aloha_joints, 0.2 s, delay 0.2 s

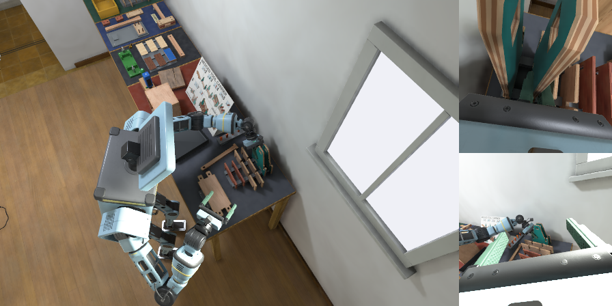R joints 55 45 -16 133 -100 49 1, 437 -122 459, 50 86 -7, 86 -50 4, 110. L joints 62 37 -35 64 -95 70 -58, 625 296 108, 32 -60 -74, -88 -48 0, 9. Torso joints 484. Base. Camera 487 -617 1791, -2 48 -87, 100 3 0
[1.088, 0.647, -0.604, 1.109, -1.666, 1.226, -1.014, 0.08, 0.961, 0.792, -0.278, 2.330, -1.753, 0.857, 0.018, 1.00, 0.484, 0.000, 0.000, 0.000]

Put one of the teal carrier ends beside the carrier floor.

[1.226, 0.615, -0.614, 0.969, -1.656, 1.303, -1.053, 0.00, 0.960, 0.792, -0.277, 2.331, -1.753, 0.857, 0.018, 1.00, 0.484, 0.000, 0.000, 0.000]
